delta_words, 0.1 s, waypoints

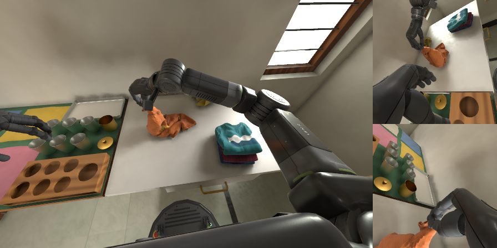R -179 340 395, -20 94 26, -91 -28 31, 0, tips 15 43 124, 22 51 126, 8 54 127, -13 47 121, -28 49 110. L -421 292 164, 7 100 5, -78 9 -62, 80, tips 15 1 124, 21 -94 125, 4 -95 125, -13 -94 122, -28 -96 107. Base. Head -8 48. Camera 1382, 1 77 64, 100 -1 0

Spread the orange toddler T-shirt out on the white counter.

R left 33 down 48 near 20 tipnear 3 ccw 1 tipright 2t506543473i497476488m497484491r500500500l500500500 L left 13 up 2 near 5 tipaway 0 open 1t500500500i500500500m499500501r500500500l500501500 B500500500 E498499
